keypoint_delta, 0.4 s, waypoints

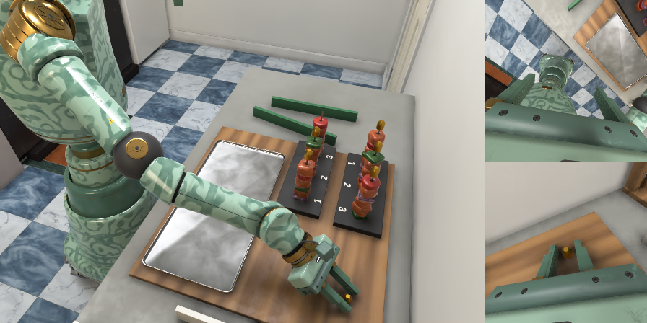R 207 690 333, 70 57 -43, -53 1 -85, 31. L -156 302 904, 0 100 0, 17 0 -98, 110. Base. Camera 1539, 0 69 72, 100 0 0

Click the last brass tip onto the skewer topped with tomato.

R500500500484500474517500527 L499500500501500500501500500 B500500500
